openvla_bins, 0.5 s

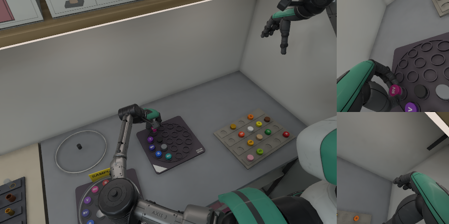R 366 -243 752, 3 68 73, -24 -71 67, 96, tips 15 -12 123, 21 106 124, 4 106 125, -13 107 122, -28 104 102. L -66 75 981, 3 68 73, -55 62 -56, 18, tips 15 -30 124, 24 -63 125, 7 -64 125, -10 -43 56, -22 -42 51. Base. Camera 821, -3 -68 -73

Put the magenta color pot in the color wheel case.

128 128 128 128 128 128 255 128 128 128 128 128 128 128 128 128 128 128 128 128 128 128 128 131 133 128 128 128 8 128 128 128 128 128 128 128 128 128 128 128 128 128 128 128 128 128 128
